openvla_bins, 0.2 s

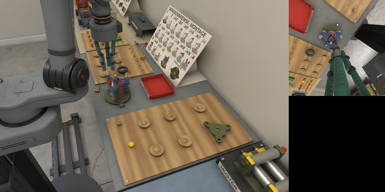R -154 -130 893, -1 73 68, 6 68 -73, 25. Base. Camera 1549, 1 -73 -68

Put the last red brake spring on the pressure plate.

128 128 128 128 128 128 50 128 135 128
